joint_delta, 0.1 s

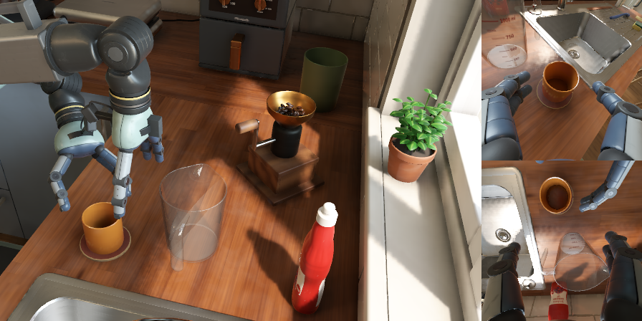R joints 0 104 231 0 -104 -90, 682 -170 172, 0 0 -100, 0 100 0, 126, tips 0 -75 146, 12 74 147, -12 74 147. L joints -22 85 20 39 -38 55, 588 -154 92, 54 -64 -55, -66 -72 19, 96, tips 0 57 145, 12 -56 147, -12 -55 147. Torso joints 661. Camera 945 -722 693, -13 78 -62, 97 22 7

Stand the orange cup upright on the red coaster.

L508543484476461531501t500499500i500500500m500500500
